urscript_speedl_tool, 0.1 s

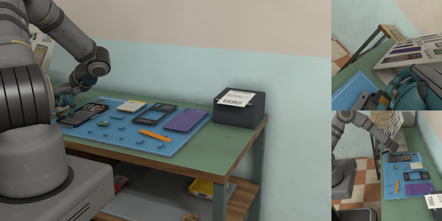R -311 430 1080, -15 99 7, -87 -17 46, 10, tips 14 23 91, 15 54 91, 6 37 55. Base. Camera 1278, -1 36 93, 100 3 0

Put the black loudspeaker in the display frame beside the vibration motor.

speedl(in_tool([-0.008, -0.007, 0.036, -0.05, 0.37, 0.03]), a=5)
rq_move(255)
set_thumb([0.000, 0.000, 0.000])
set_index([0.000, 0.000, 0.000])
set_middle([0.000, 0.000, 0.000])
set_base([0.000, 0.000, 0.00])
